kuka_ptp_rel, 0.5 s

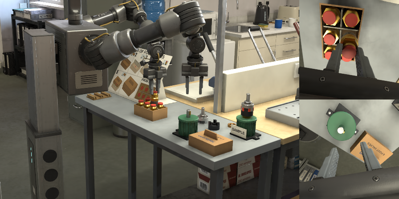R joints 124 40 -123 116 -70 18 101, 480 -300 212, 0 0 -100, 87 -49 0, 45. L joints 110 3 -117 106 -60 13 110, 459 43 126, -1 1 -100, 99 14 -1, 27. Torso joints 777. Base. Camera -532 -1959 754, 42 86 -29, 90 -43 1

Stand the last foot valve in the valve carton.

R: PTP_REL {A1 -0.02, A2 -0.03, A3 -0.01, A4 -0.10, A5 0.00, A6 0.03, A7 -0.07}
L: PTP_REL {A1 -3.27, A2 -1.12, A3 -2.78, A4 -1.57, A5 2.05, A6 -3.08, A7 -0.74}
L: GRIP(0.0)
